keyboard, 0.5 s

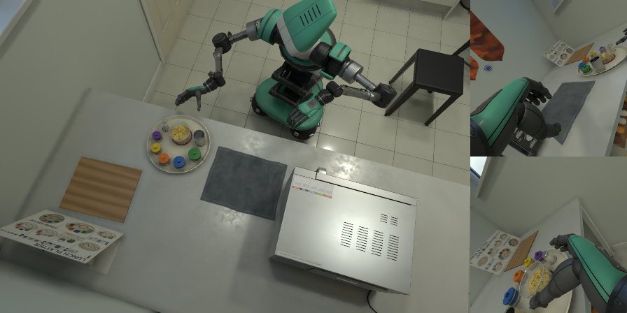R -252 1402 829, -32 19 -93, -94 5 34, 96, tips 16 -16 121, 21 110 122, 4 111 123, -13 111 119, -27 105 101. L 273 1285 686, -40 88 -25, 74 47 48, 52, tips 15 -13 124, 21 -80 125, 4 -81 126, -13 -81 121, -27 -83 109. Base. Camera 1522, 0 93 36, 100 0 0

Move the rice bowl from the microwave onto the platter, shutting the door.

R> d5 r12 w12 little -1 2 -1
